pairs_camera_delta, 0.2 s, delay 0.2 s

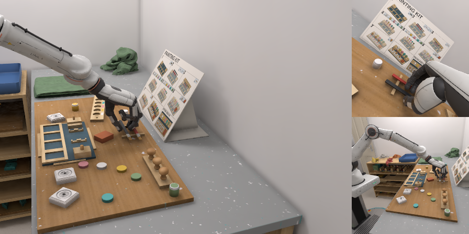R -199 34 1334, 7 90 43, 93 -21 29, 18, tips 21 47 176, 34 86 178, 9 86 178, -14 57 94, -30 56 85. Base. Camera 1416, 4 -92 -40

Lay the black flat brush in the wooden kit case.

position x=+0 y=+6 z=+2 rotation rx=+0.0 ry=+0.1 rz=-0.1 grip=+1 thumb thumb_x=+0 thumb_y=+0 thumb_z=+0 index index_x=+0 index_y=+0 index_z=+0 little little_x=+0 little_y=+0 little_z=+0
